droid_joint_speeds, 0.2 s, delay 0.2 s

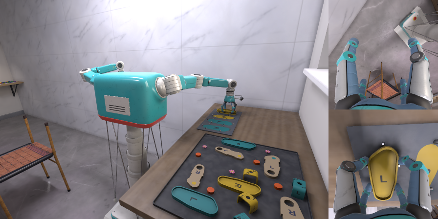R joints 87 17 115 50 88 81 -3, 560 -512 29, -1 0 -100, -67 75 0, 81, tips 0 -48 123, 47 0 123, 0 47 123, -46 0 123. L joints 46 89 -25 126 -77 101 -39, 341 376 187, 0 0 -100, 0 -100 0, 126, tips 0 73 123, 73 0 123, 0 -73 123, -73 0 123. Torso joints 406. Base. Camera -805 -718 509, 81 48 -33, 49 -87 -5

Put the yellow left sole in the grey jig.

[-0.01, 0.00, 0.00, -0.01, 0.00, 0.00, 0.01, 0.47, 0.000, 0.000, 0.000, 0.000, 0.000, 0.000, 0.000, 0.000, 0.000, 0.000, 0.000, 0.000, 0.00, 0.00, 0.00, 0.00, 0.00, 0.00, 0.00, 0.00, 0.000, 0.000, 0.000, 0.000, 0.000, 0.000, 0.000, 0.000, 0.000, 0.000, 0.000, 0.000, 0.000, 0.000, 0.000, 0.00]
